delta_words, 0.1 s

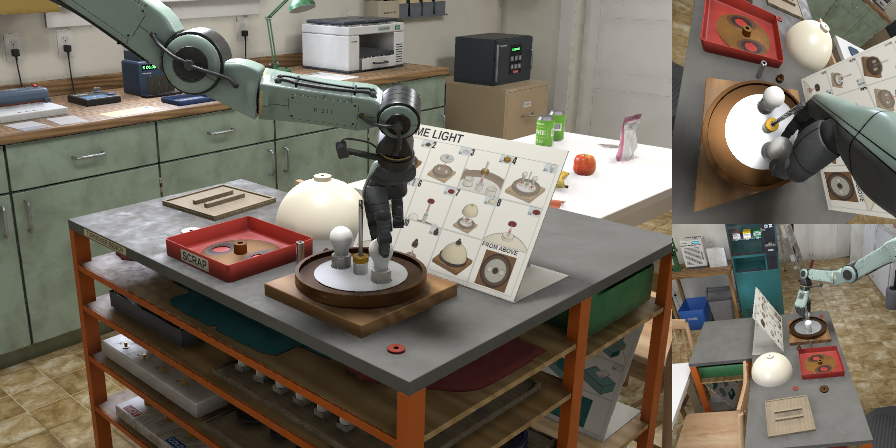R 77 493 1359, 4 97 -26, -11 26 96, 24, tips 19 26 149, 20 86 150, 8 52 89, -13 49 79. Base. Camera 606, 0 31 95, 100 1 0

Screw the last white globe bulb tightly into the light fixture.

R left 1 cw 1 tipleft 1 close 15t501507499i501494499m500500496r500500497 B500500500
